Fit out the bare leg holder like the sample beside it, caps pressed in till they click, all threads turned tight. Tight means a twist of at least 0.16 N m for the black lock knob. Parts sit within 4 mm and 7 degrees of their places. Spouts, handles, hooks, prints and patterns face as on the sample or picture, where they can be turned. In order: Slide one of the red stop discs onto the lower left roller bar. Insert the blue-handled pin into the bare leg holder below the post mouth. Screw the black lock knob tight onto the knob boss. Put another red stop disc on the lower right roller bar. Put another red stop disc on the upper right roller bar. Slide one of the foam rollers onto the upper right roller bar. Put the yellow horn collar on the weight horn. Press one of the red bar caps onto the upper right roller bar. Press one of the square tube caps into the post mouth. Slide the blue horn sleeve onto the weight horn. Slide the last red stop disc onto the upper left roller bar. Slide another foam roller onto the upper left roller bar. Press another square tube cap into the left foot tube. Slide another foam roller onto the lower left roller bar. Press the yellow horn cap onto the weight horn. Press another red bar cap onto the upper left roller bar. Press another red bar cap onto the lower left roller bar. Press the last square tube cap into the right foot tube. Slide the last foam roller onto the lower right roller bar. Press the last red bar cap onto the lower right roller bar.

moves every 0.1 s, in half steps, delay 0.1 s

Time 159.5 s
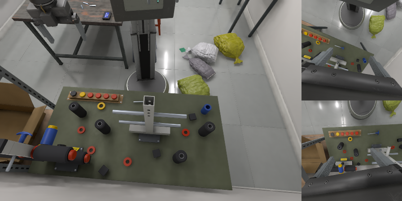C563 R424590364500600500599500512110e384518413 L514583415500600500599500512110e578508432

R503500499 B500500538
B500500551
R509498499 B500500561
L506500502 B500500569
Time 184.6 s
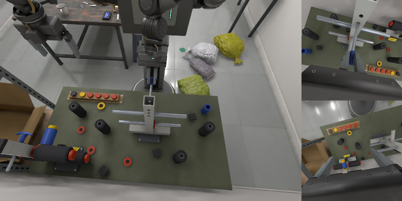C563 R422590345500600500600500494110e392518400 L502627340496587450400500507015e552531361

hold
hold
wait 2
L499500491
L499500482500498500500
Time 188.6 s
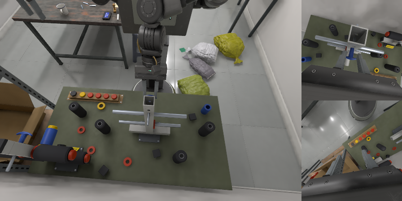C563 R381589399501600499588499453061e380516461 L501620321497587451400500506032e557533359

R420592558501520503500e467550545 L500498500500500500500
R434612536502518501500e461548517 L501502498
R444626516501518503500e453552494
R462632493501516503500
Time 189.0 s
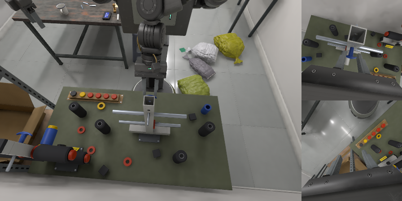C563 R366608409501600500582499442061e374525471 L500619321497587451400500506032e557532360

R475636477501514503500
R485638464501514503500
R490636455501514503500
R498634447499512502500
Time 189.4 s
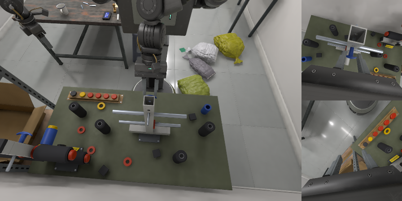C563 R362636404501600500575500434061e361540463 L501619321497587451400500506032e557532360

R504630443499512502500
R510628439499510502500
R511622440499510502500e463680442
R510598450e477676461
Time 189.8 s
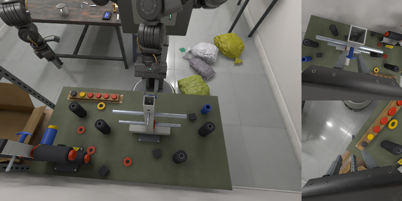C563 R363662393501600500570500429061e350564448 L501619321497587451400500506032e557532360

R507566466499504502500e494638472
R506548474501504503500e502588475
R509546478e505566472
R508542471499502502500e506550474
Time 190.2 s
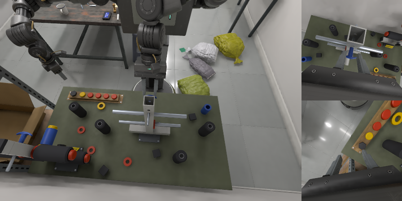C563 R365676386501600500568500426061e347593441 L500619321497587451400500506032e557532360

R512562466500504500500e510556465
R517590448e515564446
R518592445499504502500e519564443
R514570456e517544453
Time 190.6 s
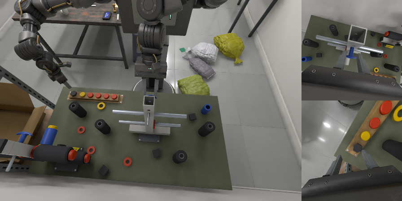C563 R368690377501600500566500425061e350604433 L500619321497587451400500506032e557532360

R508540475e510522476
R504516491e503504486
Re500500500
hold
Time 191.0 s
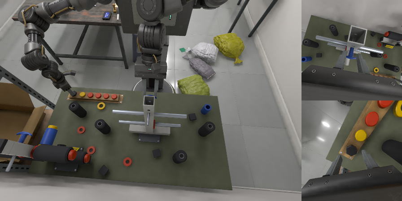C563 R369698372500600500566500425061e352610426 L501619321497587451400500506032e557532360

hold
R500512500
R500524500
R499540502501500498500
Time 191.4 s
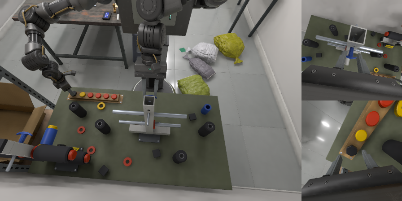C563 R369699373500600500566500425061e352611427 L500619321497587451400500506032e557532360

R499548502
R499542502
R500530500
R500514500
